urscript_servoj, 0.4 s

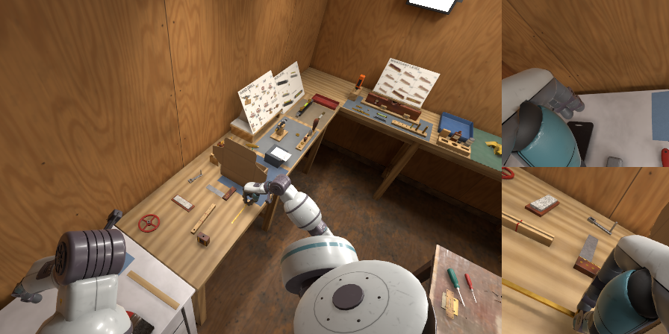R joints -15 17 72 126 55 -76 -2, 221 -706 49, 13 2 -99, 81 -58 10, 0, tips 23 47 153, 25 67 156, 9 56 79. L joints 121 13 -58 95 61 -114 67, 692 -94 538, 0 0 -100, -100 0 0, 119, tips 22 14 152, 30 -130 154, 6 -130 154. Torso joints 483. Base. Camera 370 128 1191, -11 -69 -72, -99 5 11
servoj([-0.2578, 0.2959, 1.2615, 2.2003, 0.9597, -1.3296, -0.0294]) # right
rq_move(255) # right
set_thumb([0.023, 0.047, 0.153]) # right
set_index([0.025, 0.067, 0.156]) # right
set_middle([0.009, 0.056, 0.079]) # right
servoj([2.1061, 0.2318, -1.0094, 1.6505, 1.0685, -1.9915, 1.1670]) # left
rq_move(0) # left
set_thumb([0.022, 0.014, 0.152]) # left
set_index([0.030, -0.130, 0.154]) # left
set_middle([0.006, -0.130, 0.154]) # left
set_torso([0.483])
set_base([0.000, 0.000, 0.0000])

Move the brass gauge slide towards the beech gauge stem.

servoj([-0.2580, 0.2790, 1.2485, 2.1934, 0.9522, -1.3118, -0.0442]) # right
set_thumb([0.025, 0.063, 0.148]) # right
set_index([0.027, 0.052, 0.150]) # right
set_base([0.000, 0.000, -0.0001])
